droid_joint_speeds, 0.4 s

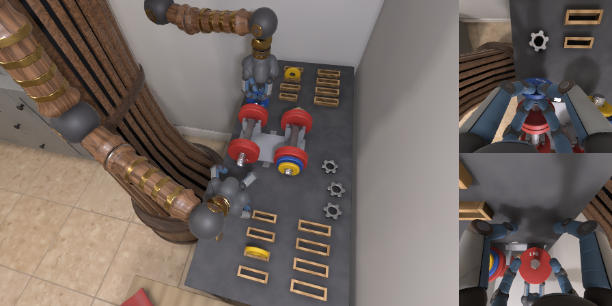R joints 0 -8 20 90 42 -97 -155, 439 -208 852, 1 67 -74, -71 53 47, 102, tips 0 -61 179, 61 0 179, 0 61 179, -61 0 179. L joints -38 -10 22 110 3 -105 -116, 440 159 917, -6 3 -100, 70 72 -2, 14, tips 0 18 176, 16 2 176, -2 -16 176, -16 -2 176. Torso joints 629. Base. Camera 583 -547 1621, -21 50 -84, 96 26 -9

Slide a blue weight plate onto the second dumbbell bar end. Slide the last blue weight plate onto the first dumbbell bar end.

[0.00, 0.00, 0.00, 0.00, 0.00, 0.00, 0.00, 0.48, 0.000, 0.000, 0.000, 0.000, 0.000, 0.000, 0.000, 0.000, 0.000, 0.000, 0.000, 0.000, 0.00, 0.01, -0.01, -0.01, 0.00, 0.00, 0.01, 1.00, 0.000, 0.000, 0.000, 0.000, -0.003, -0.002, 0.003, 0.000, 0.000, 0.000, 0.000, 0.000, 0.000, 0.000, 0.000, 0.000]
